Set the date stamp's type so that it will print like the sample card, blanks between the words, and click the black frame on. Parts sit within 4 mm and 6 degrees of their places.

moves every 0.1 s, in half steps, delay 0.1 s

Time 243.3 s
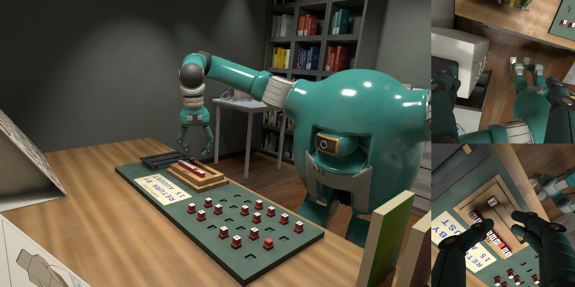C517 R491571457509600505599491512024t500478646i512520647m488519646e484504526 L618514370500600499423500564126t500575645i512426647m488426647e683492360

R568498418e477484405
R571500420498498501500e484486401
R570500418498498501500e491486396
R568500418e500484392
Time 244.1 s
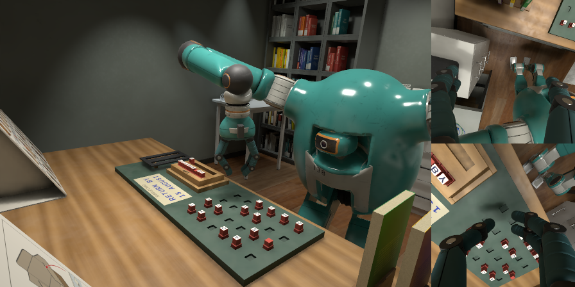C517 R521570420507600505599493513024t500479646i512520647m488519646e483499479 L618514370500600499423500564126t500575645i512426647m488426647e683491360

R570500418499498502500
R570500418e547492403
R568500418
R567506421498500501500
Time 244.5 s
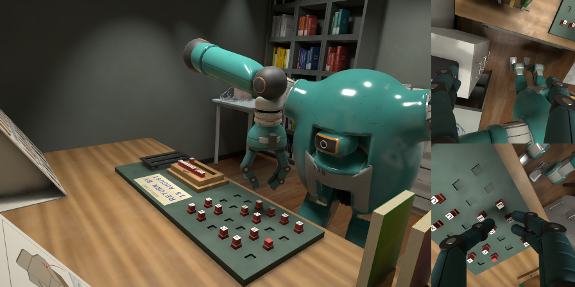C517 R536570401505600505599494513024t500479646i512520647m488519646e492498457 L618514370500600499423500564126t500575645i512426647m488426647e683492360

R563512424
R549524440
R536534459498498501500
R519536478
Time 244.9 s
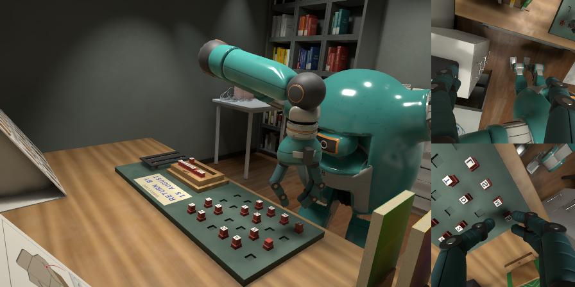C517 R548574386505600504599494514024t500479646i512520647m488519646e503502442 L618514370500600499423500564126t500575645i512426647m488426647e683492360

R506528492
R499516498
hold
hold
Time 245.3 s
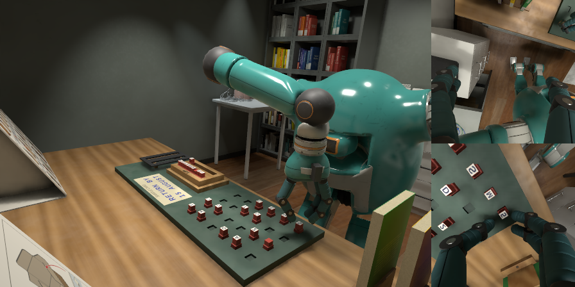C517 R550579384505600504599495514024t500479646i512520647m488519646e503504441 L618514370500600499423500564126t500575645i512426647m488426647e683492360

hold
R501516502t500504500i500496500m500497501
R501528502t500505500i500495500m500496501
R501526502t500505500i500495500m500496500
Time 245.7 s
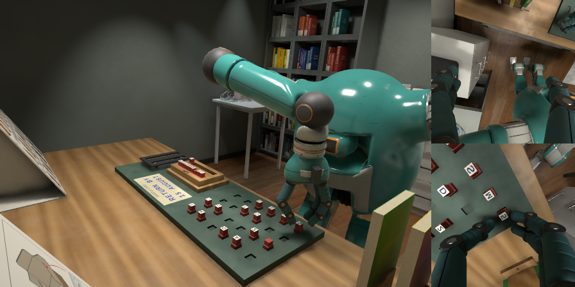C517 R550583385505600504599494514019t500482646i512518647m488518647e503506440 L618514370500600499423500564126t500575645i512426647m488426647e683492360

R500514500t500505500i500495500m500494500
R500506500t500505500i500495500m500494500
R500502500t500505500i500495500m500495500
Rt500503499i500497499m500498499
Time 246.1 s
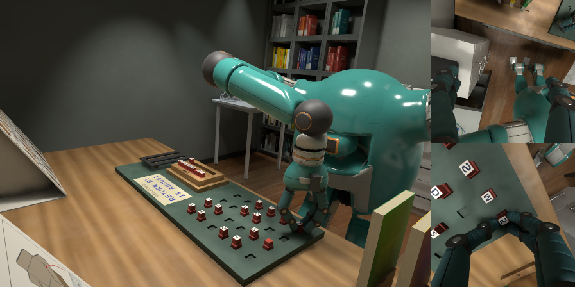C517 R550584385505600504599495514008t500487646i512513647m488512647e503507440 L618514370500600499423500564126t500575645i512426647m488426647e683492360

Rt500505498i500495498m500496498
R500490500t500506497i500494497
R501478502i500494498m500496499
R497462505
